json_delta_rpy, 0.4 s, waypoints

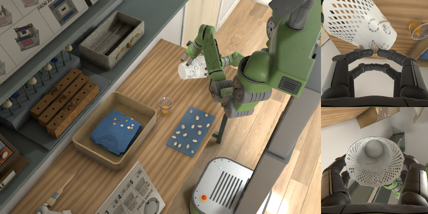R 437 -246 161, 57 81 14, -80 51 32, 112, tips 18 -65 147, 18 63 147, -18 64 147, -18 -62 147. L 500 -179 240, 36 -4 -93, 2 100 -4, 7, tips 18 12 132, 18 -11 131, -18 -6 129, -18 6 129. Base. Camera -22 1138 1606, 28 -55 -78, -87 -49 3

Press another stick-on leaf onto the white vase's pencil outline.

{"right": {"position": {"x": 0.0, "y": 0.0, "z": 0.3}, "rotation": {"roll": 0.1, "pitch": -0.1, "yaw": 0.0}, "grip": 0.77, "thumb": {"thumb_x": -0.7, "thumb_y": 27.9, "thumb_z": 3.0}, "index": {"index_x": 1.0, "index_y": -43.6, "index_z": 1.0}, "middle": {"middle_x": 1.0, "middle_y": -40.1, "middle_z": 1.0}, "ring": {"ring_x": 1.0, "ring_y": 37.1, "ring_z": 1.0}}, "left": {"position": {"x": -0.2, "y": -9.8, "z": -2.8}, "rotation": {"roll": 1.2, "pitch": 1.3, "yaw": -5.8}, "grip": 0.00, "thumb": {"thumb_x": 0.0, "thumb_y": -9.7, "thumb_z": -6.3}, "index": {"index_x": 0.0, "index_y": 13.9, "index_z": -8.2}, "middle": {"middle_x": 0.0, "middle_y": 10.0, "middle_z": -6.1}, "ring": {"ring_x": 0.0, "ring_y": -10.1, "ring_z": -6.5}}, "base": {"forward": -0.1, "left": 0.0, "turn_left": 0.0}}
